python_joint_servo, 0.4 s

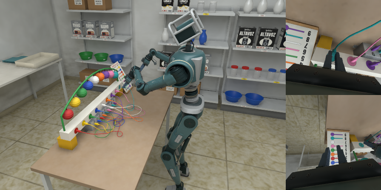R joints 20 51 -4 111 60 -84 0, 500 -343 203, 52 21 -82, -38 93 0, 22. L joints 56 -9 -65 66 15 -83 63, 575 -93 121, 57 0 -82, -1 100 -1, 11. Torso joints 461. Base. Camera -105 1431 890, 28 -84 -46, -95 -31 -1
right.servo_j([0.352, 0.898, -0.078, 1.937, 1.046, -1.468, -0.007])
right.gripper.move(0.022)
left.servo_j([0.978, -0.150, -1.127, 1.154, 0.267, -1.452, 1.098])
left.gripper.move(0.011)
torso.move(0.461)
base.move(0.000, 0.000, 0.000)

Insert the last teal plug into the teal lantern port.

left.servo_j([1.000, -0.176, -1.114, 1.063, 0.275, -1.399, 1.071])
left.gripper.move(0.000)
